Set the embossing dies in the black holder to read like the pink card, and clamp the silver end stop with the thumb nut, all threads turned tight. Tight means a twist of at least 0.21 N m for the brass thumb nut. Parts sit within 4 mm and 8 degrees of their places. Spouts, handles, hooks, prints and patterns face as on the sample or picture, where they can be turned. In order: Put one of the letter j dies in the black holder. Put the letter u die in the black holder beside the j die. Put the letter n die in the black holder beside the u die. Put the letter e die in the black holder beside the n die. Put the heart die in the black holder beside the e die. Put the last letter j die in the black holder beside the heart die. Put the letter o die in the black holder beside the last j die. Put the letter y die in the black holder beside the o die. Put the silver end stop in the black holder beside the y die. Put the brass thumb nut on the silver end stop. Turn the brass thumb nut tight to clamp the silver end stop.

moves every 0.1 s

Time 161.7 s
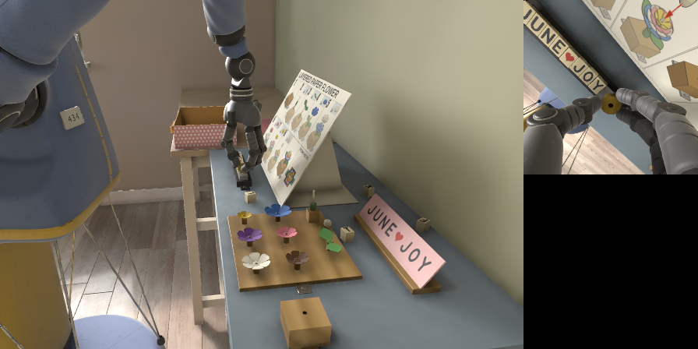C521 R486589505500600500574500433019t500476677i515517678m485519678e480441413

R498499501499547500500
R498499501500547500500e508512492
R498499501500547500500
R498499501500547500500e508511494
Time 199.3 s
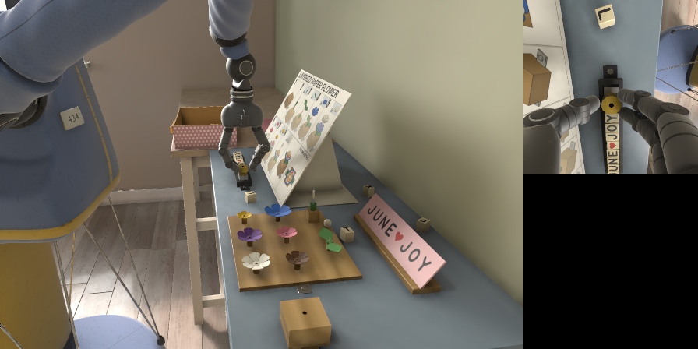C521 R486590504500600500400500493026t500473676i515519677m485523679e491457406

R499499501500457500500
R499500501500453500500i500503501m500501500e495492503
R499499501500453499500
R498498501500460499500
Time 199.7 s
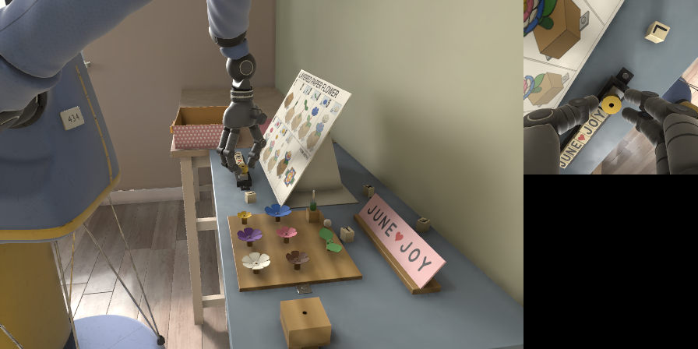C521 R486590505500600500432500427035t500471676i515529678m485528678e488453408

R499499500500470500500i500499500e497495501
R499500500500483500500m500499500
R499499501
hold
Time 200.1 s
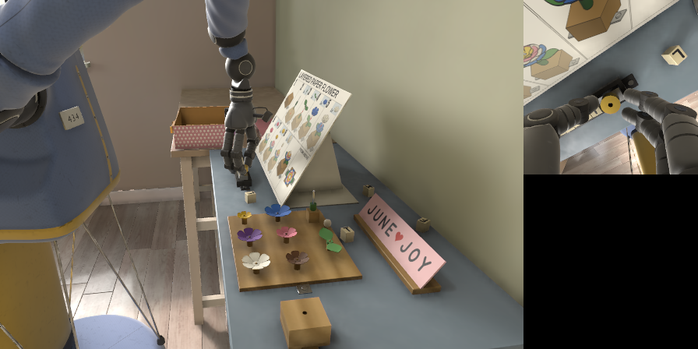C521 R486590505500600500456500410034t500471676i515528678m485528678e487451409

R499499501500500500500
R499499501
Rt500502501i500497500m500497500
Rt500504501i500495500m500495500
R500500501t500505500i500495500m500494500
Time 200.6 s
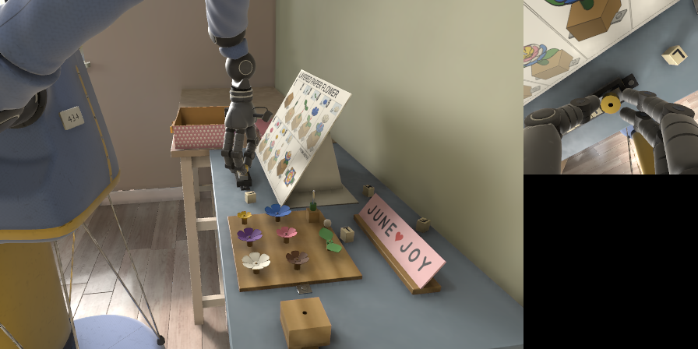C521 R486590505500600500456500410028t500474677i515525678m485524678e487451409

Rt500506500i500495500m500494500
R499500501t500501500i500495500m500494500
Ri500495500m500494500
Ri500495500m500499500
Ri500495500m500500499
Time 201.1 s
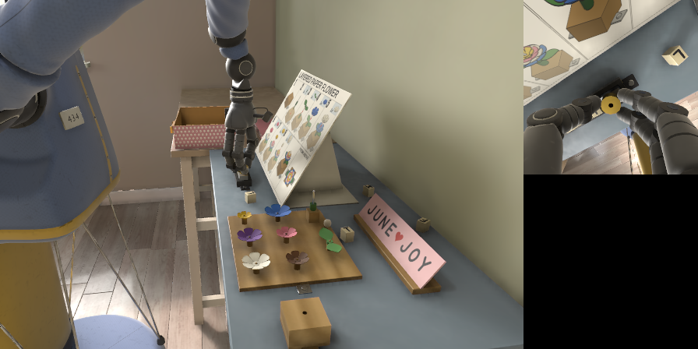C521 R486590505500600500456500410022t500475677i515518678m485520679e487451409

Ri500494500
Rt500510496i500494497m500491497
R499500501500505500500t500518493i500488495m500484495
R499499501500510500500t500523491i500484493m500481494
R499499501500517500500t500521492i500485494m500483494
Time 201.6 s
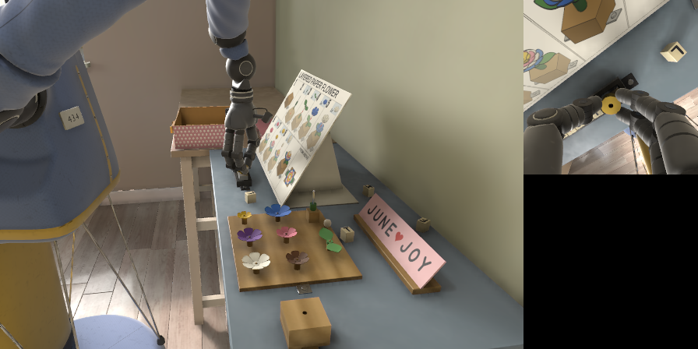C521 R486591505500600500449500414017t500477676i515516678m485518678e488452408

R499499501500523500500t500523490i500484493m500480492
R499499501500521500500t500526489i500482492m500478491e503504498
R499499502500516500500t500528487i500480491m500476490
R499499502500510500500
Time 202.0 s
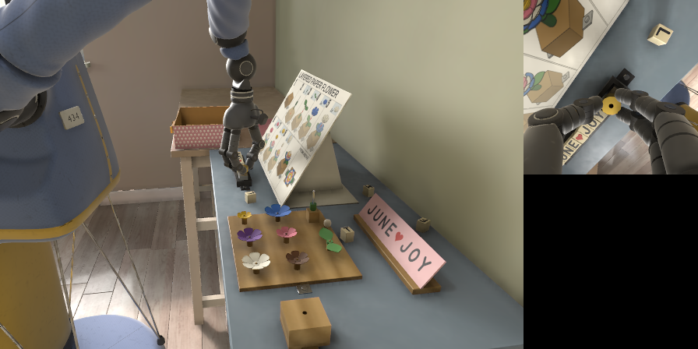C521 R486591505500600500427500432016t500478676i515515677m485518678e489454408

Rm500475489
hold
hold
R499499502500507500500
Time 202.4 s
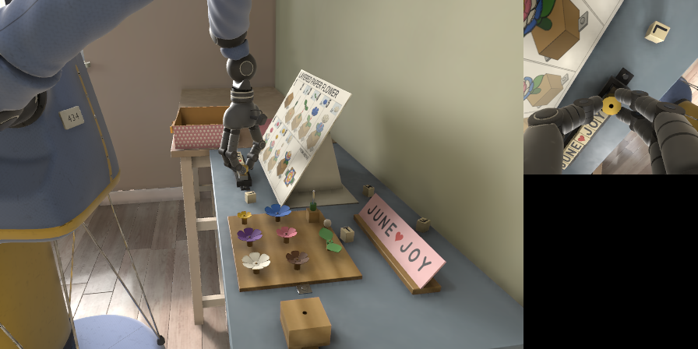C521 R486591505500600500424500435016t500478676i515515677m485518678e489454408

R499499502500514500500
R499499502500520500500
R499499502500524499500
R499499502500522499500e502504498
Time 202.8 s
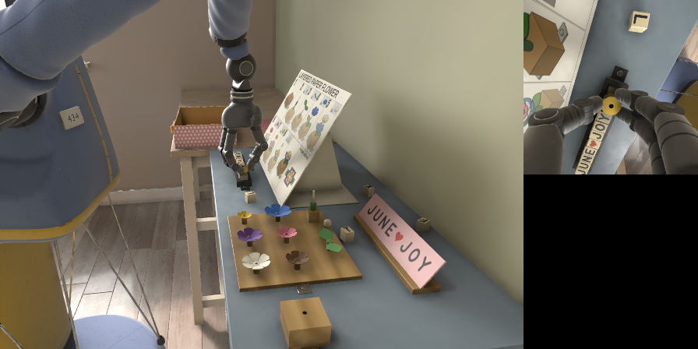C521 R486591504500600500411500455016t500478676i515515677m485519678e490456407

R499499502500517500500
R499499502500510500500
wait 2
R499498502t500521491i500486494m500481492
Rt500507497i500495498m500493498
R499497503t500499500i500501500m500501500
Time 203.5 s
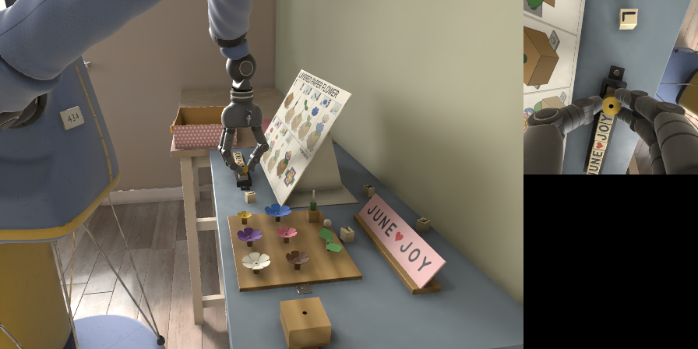C521 R486591504500600500405500467017t500477676i515515677m485519678e490456407

R499496503t500498500i500502500m500502500
R499492503t500497500i500503500m500502500
R499486503t500496500i500504500m500503500
R499478502t500488500i500516499m500512499
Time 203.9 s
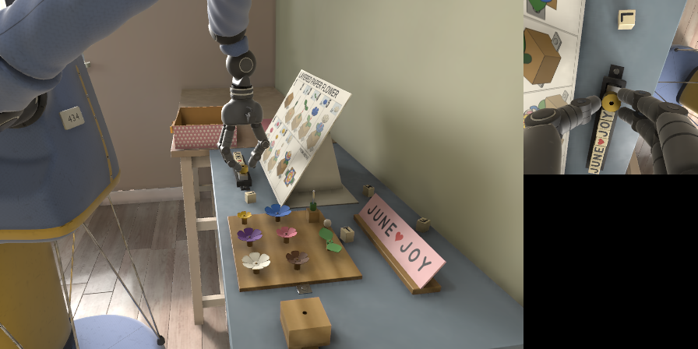C521 R486588505500600500405500469025t500473676i515519678m485522679e489455406

R499473501500501500500t500489500i500518499m500513499
R499471500t500493500i500513500e488484492
R500473500e488484493
R499477501
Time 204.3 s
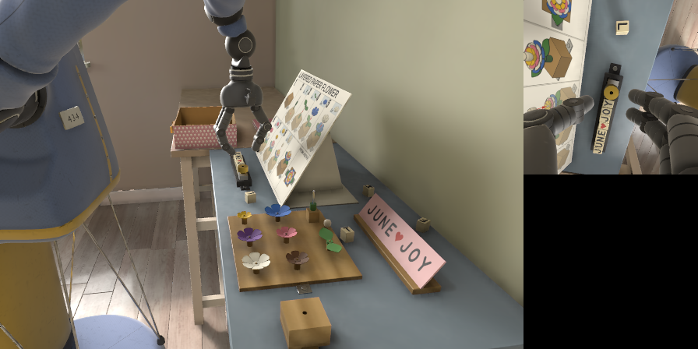C521 R486577505500600500405500470049t500463676i515535678m485534678e484448403

R499485501
R500492501
hold
hold
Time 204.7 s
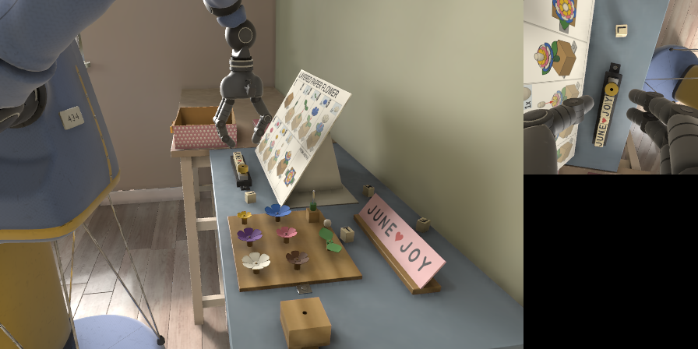C521 R486572505500600500405500470049t500463676i515535678m485535678e482446402

hold
hold
hold
hold
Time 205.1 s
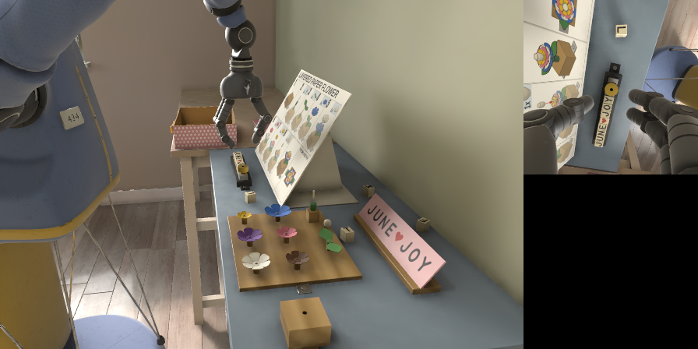C521 R486572505500600500405500470049t500463676i515535678m485535678e482446402

hold
hold
hold
hold
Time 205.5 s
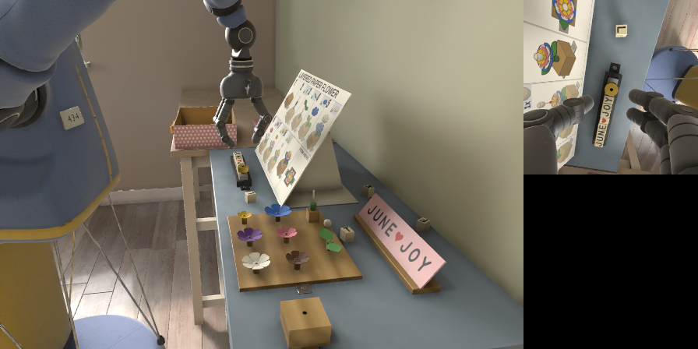C521 R486572505500600500405500470049t500463676i515535678m485535678e482446402

done
